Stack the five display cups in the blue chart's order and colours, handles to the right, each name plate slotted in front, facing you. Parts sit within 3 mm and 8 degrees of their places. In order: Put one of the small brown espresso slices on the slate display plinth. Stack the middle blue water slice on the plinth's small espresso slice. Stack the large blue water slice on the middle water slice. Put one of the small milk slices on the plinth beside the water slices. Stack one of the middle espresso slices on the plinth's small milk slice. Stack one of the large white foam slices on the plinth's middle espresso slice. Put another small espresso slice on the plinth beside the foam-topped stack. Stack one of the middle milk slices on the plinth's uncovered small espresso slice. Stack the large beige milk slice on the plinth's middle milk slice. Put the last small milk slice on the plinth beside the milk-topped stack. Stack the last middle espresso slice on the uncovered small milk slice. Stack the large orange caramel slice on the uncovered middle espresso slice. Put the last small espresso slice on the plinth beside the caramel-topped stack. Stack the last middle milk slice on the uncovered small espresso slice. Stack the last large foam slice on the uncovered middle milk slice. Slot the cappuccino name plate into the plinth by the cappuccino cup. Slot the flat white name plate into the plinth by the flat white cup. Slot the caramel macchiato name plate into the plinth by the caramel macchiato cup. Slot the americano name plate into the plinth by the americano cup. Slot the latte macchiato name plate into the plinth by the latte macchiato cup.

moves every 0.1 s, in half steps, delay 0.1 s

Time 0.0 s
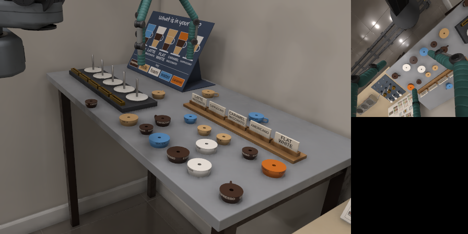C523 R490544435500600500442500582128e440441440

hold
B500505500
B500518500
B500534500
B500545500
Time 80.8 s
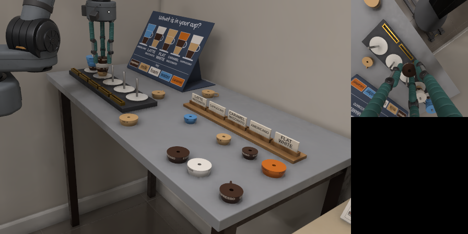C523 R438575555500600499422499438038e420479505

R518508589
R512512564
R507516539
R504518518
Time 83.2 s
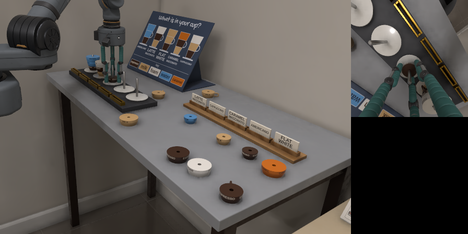C523 R443600576500600500422500438043e425496529

hold
hold
hold
R500484500
R503466499
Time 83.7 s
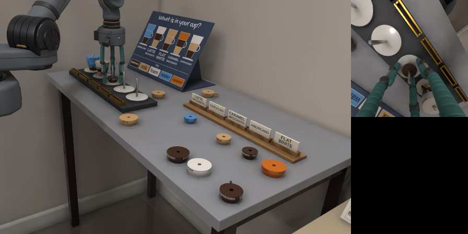C523 R443600576500600500422500438054e425496529

R514440498502494496500
R534426495503490495524
R561432490503482490500
R584448488504476488500
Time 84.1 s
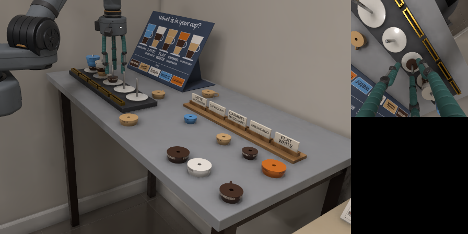C523 R446589576502600502424503435055e425491524

R598464487503474486500
R606476486503474486500
R606484486504474484500
R606490486504474484500
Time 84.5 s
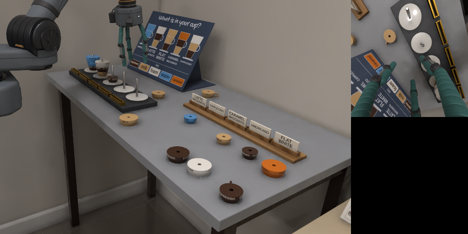C523 R466580573511599505439511422078e431490519

R606494484502474483500
R606498486502474483500
R606500486500476482500
R607502487500476482500
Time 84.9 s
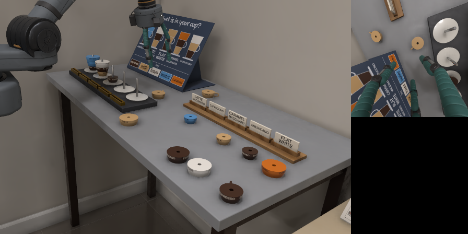C523 R489578569521597510457518411078e439493516

R606504486500474482500
R606508486501474480500
R606514486501476480500
R603520487498478481500
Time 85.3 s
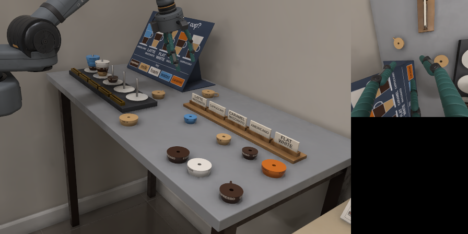C523 R512579566531594514478522405078e449499514

R590532489497480483500
R573542492498484486500
R547542496500492491500
R522536500
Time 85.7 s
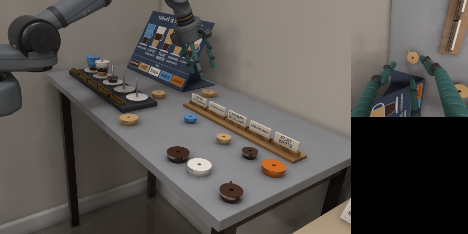C523 R532586563538591518495521402078e458509513

R509526504
R505520503
R503510504
R501504503
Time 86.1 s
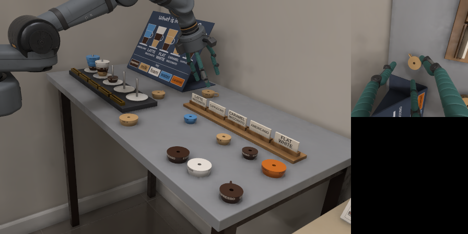C523 R535592563540590518496521402078e460514514

hold
hold
hold
R508512502
R516528504
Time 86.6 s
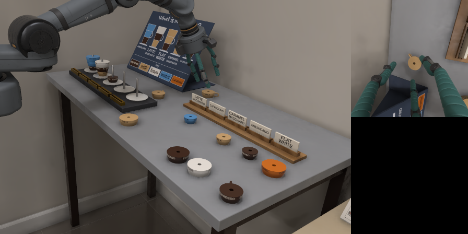C523 R535593563540590518496522402078e460514514

R523546507
R527554509502498501500
R521542506
R513524504501500498500
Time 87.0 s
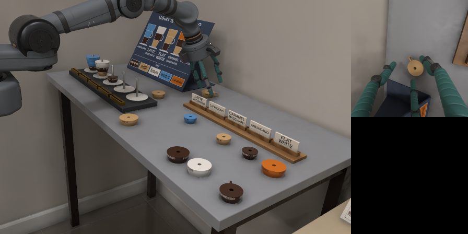C523 R540602565539590519496522402078e464523517

R504508504
hold
hold
R501500498500500500460
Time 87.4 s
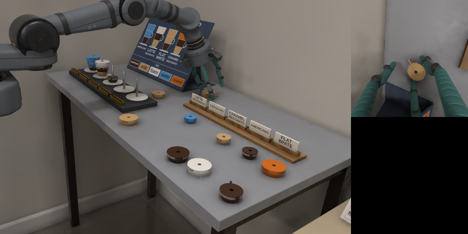C523 R541605565540590519497522402078e465527518

R502500501500500500460
R502500501500500500460
R500500500500500500460
R500500500500500500460
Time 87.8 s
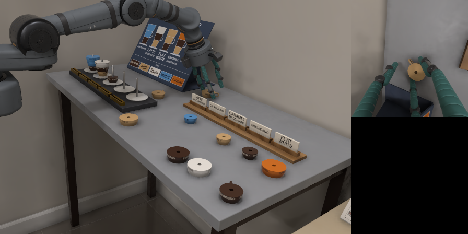C523 R542605565539590519496522402065e465527518

R500500500500500500490
R500500500500500500490
R500500500500500500490
hold
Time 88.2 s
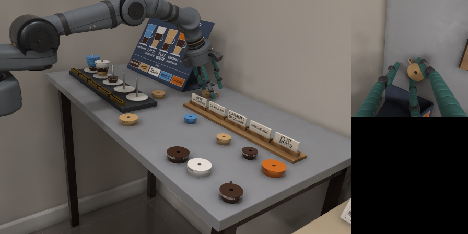C523 R542605565539590519497522402058e465527518

hold
hold
hold
R500482500
R499462502
